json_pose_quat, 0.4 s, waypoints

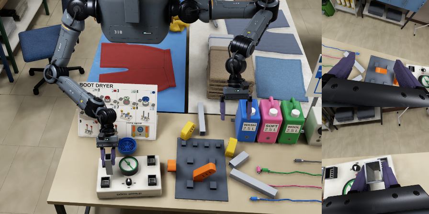R 531 -84 1030, 64 7 -76, 11 -99 0, 33. L 471 451 1295, 61 5 -79, 9 -100 0, 94. Base. Camera 1560 210 2383, -72 -4 -69, -6 100 0
{"right": {"position": [0.531, -0.084, 1.030], "rotation": [0.019, -0.938, -0.054, -0.343], "gripper": 0.033}, "left": {"position": [0.471, 0.451, 1.295], "rotation": [0.014, -0.944, -0.042, -0.326], "gripper": 0.094}, "base": [0.000, 0.000, 0.000]}

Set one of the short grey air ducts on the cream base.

{"right": {"position": [0.548, -0.092, 1.028], "rotation": [0.023, -0.938, -0.053, -0.341], "gripper": 0.000}}
